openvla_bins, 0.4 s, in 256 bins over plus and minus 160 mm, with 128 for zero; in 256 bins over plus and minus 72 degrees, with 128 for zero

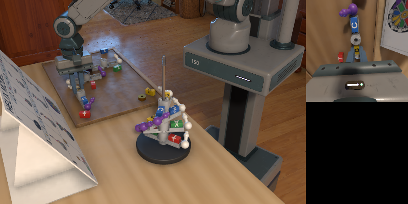R -253 -45 1128, 2 84 54, -89 25 -37, 14. Camera 598, -1 -84 -54

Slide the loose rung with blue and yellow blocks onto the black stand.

128 125 127 128 128 128 60
